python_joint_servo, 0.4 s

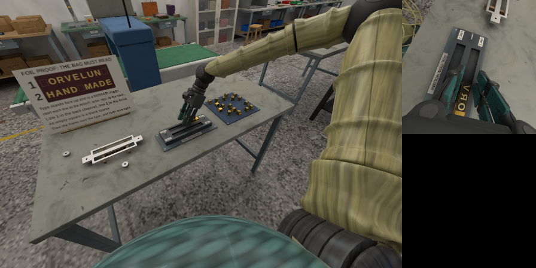R joints 132 42 36 109 -33 -48 -76, 684 -158 63, -10 49 -87, 98 21 0, 29. Torso joints 511. Base. Camera 126 -29 541, 65 -25 -72, -36 -93 0
arm.servo_j([2.298, 0.742, 0.631, 1.907, -0.574, -0.841, -1.322])
arm.gripper.move(0.029)
torso.move(0.511)
base.move(0.000, 0.000, 0.000)

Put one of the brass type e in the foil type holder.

arm.servo_j([2.301, 0.742, 0.631, 1.907, -0.573, -0.845, -1.321])
arm.gripper.move(0.025)
